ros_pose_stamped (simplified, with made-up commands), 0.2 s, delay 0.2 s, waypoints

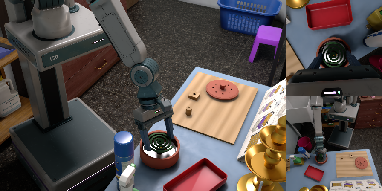R 699 -4 764, 35 -3 -94, -7 -100 0, 77. Camera 1251 -527 1539, -60 50 -62, 64 77 0
pose: {position: {x: 0.6988, y: -0.0040, z: 0.7636}, orientation: {x: 0.984, y: -0.036, z: 0.176, w: 0.008}}
gripper: {position: 0.0769}

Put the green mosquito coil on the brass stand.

pose: {position: {x: 0.6989, y: -0.0041, z: 0.7595}, orientation: {x: 0.984, y: -0.036, z: 0.176, w: 0.007}}
gripper: {position: 0.0741}
